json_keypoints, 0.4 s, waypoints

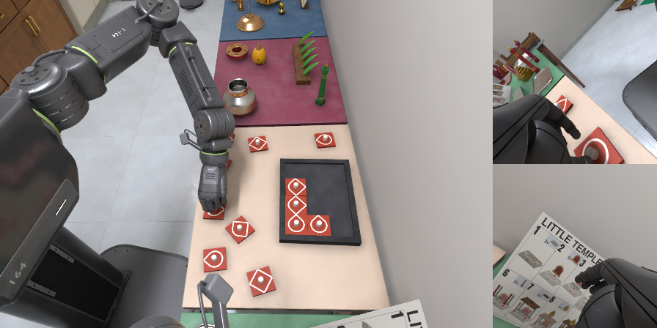R 555 -121 277, 0 0 -100, 100 0 0, 81, tips 13 -10 103, 18 89 104, 3 90 105, -11 90 102, -24 88 86. L 320 217 43, 0 0 -100, -7 100 0, 13, tips 12 -22 104, 13 -58 106, 5 -37 62, -8 -34 55, -18 -33 50. Base. Camera 531 -122 703, -19 57 -80, 97 22 -7
{"right": {"points": [555.7, -120.5, 397.1, 505.2, -120.7, 277.1, 605.8, -120.7, 277.0], "thumb": [12.5, -10.3, 103.3], "index": [17.8, 89.0, 104.3], "middle": [3.3, 89.6, 105.3], "ring": [-10.5, 89.9, 102.2], "little": [-23.7, 87.8, 85.8]}, "left": {"points": [319.7, 217.3, 163.0, 318.5, 233.6, 43.0, 320.8, 200.8, 43.0], "thumb": [12.2, -21.8, 104.3], "index": [12.8, -57.6, 105.6], "middle": [5.4, -37.0, 61.8], "ring": [-8.2, -33.6, 55.4], "little": [-18.0, -32.8, 50.3]}, "base": [0.0, 0.0, 0.000]}

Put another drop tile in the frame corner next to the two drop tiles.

{"right": {"points": [555.8, -120.5, 397.0, 505.3, -120.6, 277.1, 605.9, -120.6, 276.9]}, "left": {"points": [320.6, 217.1, 144.0, 319.5, 231.2, 24.0, 321.5, 202.8, 24.0], "thumb": [12.7, -25.3, 104.3], "index": [12.8, -52.6, 105.6], "middle": [5.2, -37.1, 61.8], "ring": [-8.2, -33.6, 55.7], "little": [-18.1, -32.9, 49.8]}, "base": [0.0, 0.1, 0.000]}
